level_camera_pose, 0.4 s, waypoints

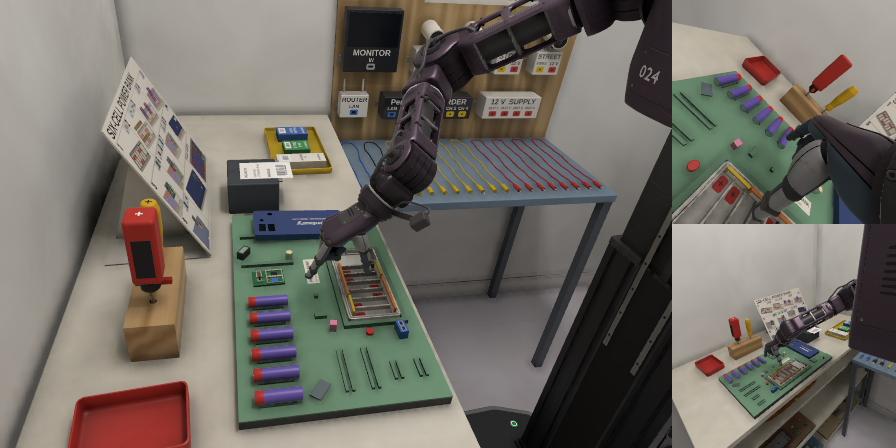R 38 510 637, -4 100 -1, -96 -4 -27, 60, tips 12 -11 103, 13 88 104, 6 37 62, -8 34 56, -18 33 50. Base. Camera 603, 4 55 83, 100 -7 0
R510628409496600499404496473060t500500500i500500500m500500500r500500500l500500500 B500500500

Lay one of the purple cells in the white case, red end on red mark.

R508628409496600500404496473060i501501499r500500499 B552523611
